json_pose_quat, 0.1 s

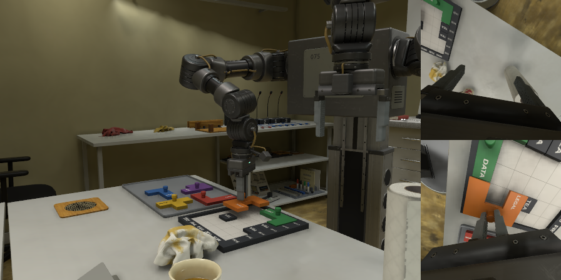R 441 -131 805, 0 0 -100, 95 31 0, 16. L 578 259 1040, 0 0 -100, 0 100 0, 110. Camera 1250 557 1122, -69 -71 -13, -71 70 -2
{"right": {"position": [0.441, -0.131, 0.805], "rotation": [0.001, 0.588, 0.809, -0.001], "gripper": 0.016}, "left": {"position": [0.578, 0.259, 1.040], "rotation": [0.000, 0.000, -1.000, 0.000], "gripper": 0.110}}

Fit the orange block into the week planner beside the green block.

{"right": {"position": [0.441, -0.132, 0.792], "rotation": [0.001, 0.588, 0.809, 0.001], "gripper": 0.000}, "left": {"rotation": [0.000, 0.001, -1.000, 0.000]}}
